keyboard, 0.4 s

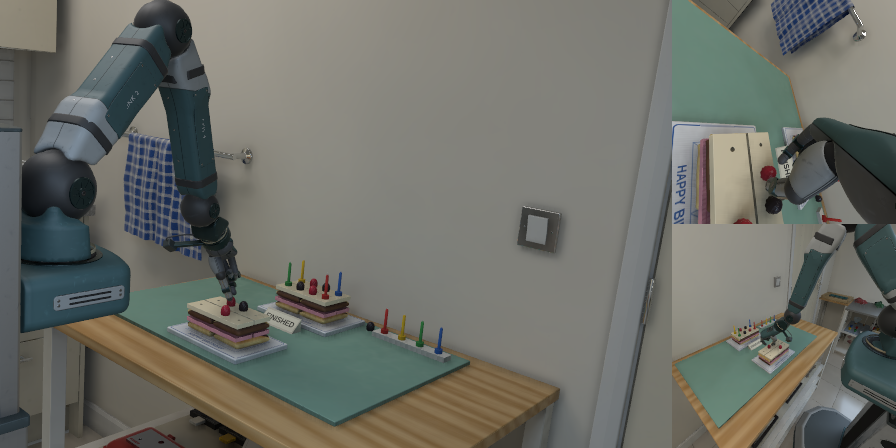R -188 460 1477, 31 95 -2, 8 0 100, 13, tips 15 27 124, 16 67 125, 6 44 74. Base. Camera 572, 2 19 98, 100 -10 0

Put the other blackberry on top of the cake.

> r10 x1
